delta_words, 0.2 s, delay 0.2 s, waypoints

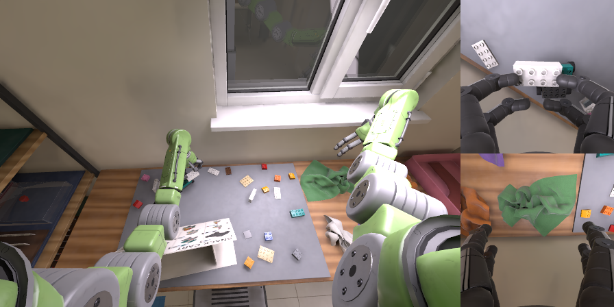R 551 600 485, 0 100 0, -100 0 -5, 126, tips 18 -74 147, 18 74 147, -18 74 147, -18 -74 147. L -205 751 465, -2 100 3, -75 0 -66, 47, tips 18 32 131, 18 -31 131, -18 -17 127, -18 16 127. Base. Camera 873, 0 79 61, 100 0 0

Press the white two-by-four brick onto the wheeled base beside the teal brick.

R down 1 L left 70 down 28 away 14 ccw 3 tipleft 1 close 15t500492496i500513495m500499500r500501500 B500500500
